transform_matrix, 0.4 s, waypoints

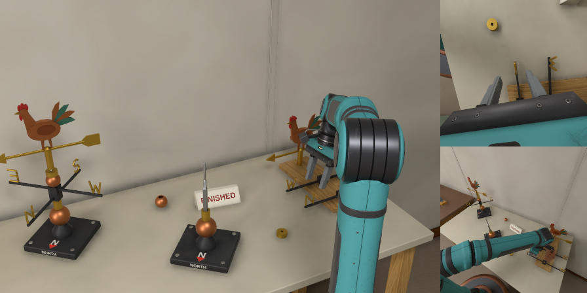R 442 -361 117, 4 25 -97, 99 -16 0, 51. Camera -389 770 992, 65 -59 -48, -67 -74 -1
matrix: 0.159 0.986 0.041 0.442 0.953 -0.164 0.255 -0.361 0.258 -0.001 -0.966 0.117; gripper: 0.051

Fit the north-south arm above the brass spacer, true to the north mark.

matrix: 0.248 0.968 0.047 0.414 0.948 -0.253 0.191 -0.484 0.197 -0.003 -0.980 0.082
